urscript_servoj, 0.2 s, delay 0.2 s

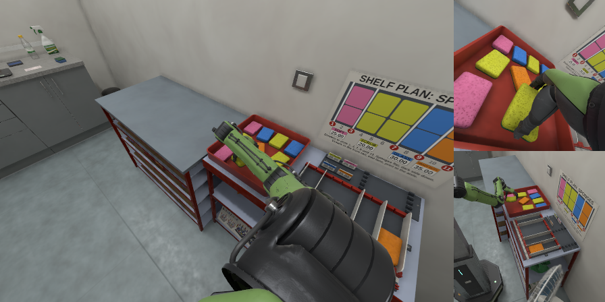R joints 17 41 78 -102 85, 430 -558 89, -8 -1 -100, -20 -98 3, 96, tips 16 -10 124, 21 104 125, 4 106 125, -13 102 121. Torso joints 814. Base. Head -49 46. Camera 103 -61 716, 46 -52 -72, -75 -66 0
servoj([0.2976, 0.7162, 1.3619, -1.7799, 1.4850])
rq_move(0)
set_thumb([0.016, -0.010, 0.124])
set_index([0.021, 0.104, 0.125])
set_middle([0.004, 0.106, 0.125])
set_ring([-0.013, 0.102, 0.121])
set_torso([0.814])
set_base([0.000, 0.000, 0.0000])
set_head([-0.8508, 0.7982])

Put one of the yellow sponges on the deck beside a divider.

servoj([0.3210, 0.7311, 1.3855, -1.8378, 1.4523])
rq_move(43)
set_thumb([0.015, -0.005, 0.125])
set_index([0.021, 0.100, 0.126])
set_middle([0.004, 0.101, 0.125])
set_ring([-0.013, 0.095, 0.121])
set_base([0.000, 0.000, -0.0003])
set_head([-0.8498, 0.7982])
